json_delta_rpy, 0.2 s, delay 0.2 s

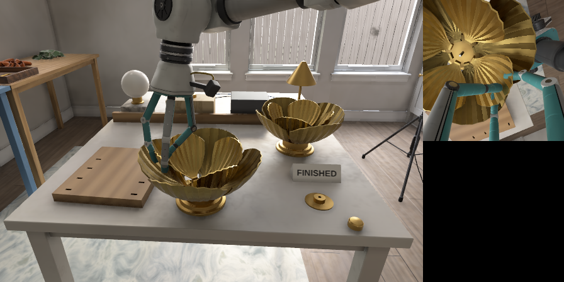R 353 -255 129, -6 14 -99, -50 85 15, 31, tips 0 12 189, 23 15 200, -22 15 201. Base. Camera -160 -340 418, 90 -1 -43, -2 -100 -1

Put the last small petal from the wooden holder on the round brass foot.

{"arm": {"position": {"x": 0.3, "y": -0.4, "z": -4.9}, "grip": 0.11, "thumb": {"thumb_x": 0.0, "thumb_y": 2.7, "thumb_z": -1.8}, "index": {"index_x": -2.5, "index_y": -5.7, "index_z": -1.5}, "middle": {"middle_x": 1.7, "middle_y": -5.2, "middle_z": -1.8}}}
